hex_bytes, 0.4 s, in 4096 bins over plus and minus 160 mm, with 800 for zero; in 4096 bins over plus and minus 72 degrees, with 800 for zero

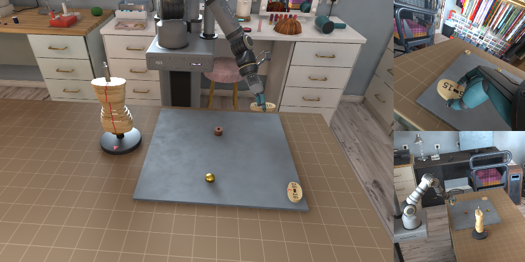R 236 482 767, 39 92 -2, -5 0 -100, 23, tips 13 14 104, 14 63 106, 5 37 57. Base. Camera 549, 1 62 79, 100 -1 0

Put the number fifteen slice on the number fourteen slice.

9DE7F5395800800800E468008008008008008008008017EC800800800
